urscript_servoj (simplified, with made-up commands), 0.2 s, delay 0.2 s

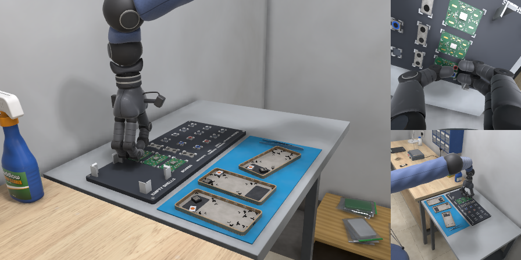R joints 104 5 -126 70 -61 25 40, 917 23 28, -1 0 -100, -45 89 0, 7, tips 0 -16 159, 15 14 159, -15 14 160. Torso joints 689. Base. Camera 231 508 407, 65 -67 -36, -73 -69 -4
servoj([1.8232, 0.0879, -2.2070, 1.2270, -1.0669, 0.4353, 0.7003])
rq_move(243)
set_thumb([0.000, -0.016, 0.159])
set_index([0.015, 0.014, 0.159])
set_middle([-0.015, 0.014, 0.160])
set_torso([0.689])
set_base([0.000, 0.000, 0.0000])

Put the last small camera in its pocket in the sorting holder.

servoj([1.8120, 0.0971, -2.2047, 1.2456, -1.0614, 0.4167, 0.7087])
rq_move(242)
set_index([0.015, 0.014, 0.160])
set_middle([-0.015, 0.014, 0.161])
set_base([0.000, 0.000, 0.0002])
